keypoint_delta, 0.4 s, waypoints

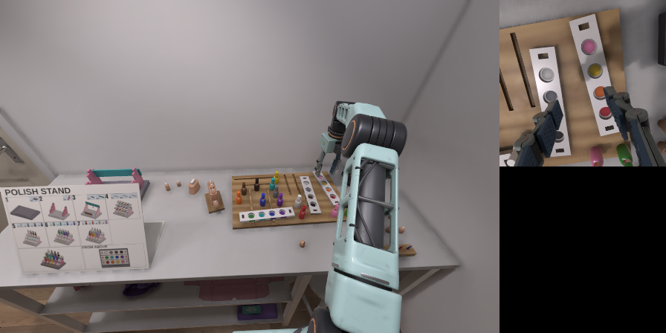R 336 589 663, 1 100 -1, 98 0 18, 59. Base. Head -2 40. Camera 713, 0 65 76, 100 0 0

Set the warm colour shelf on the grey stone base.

R530556501498499502498500502 B500500500
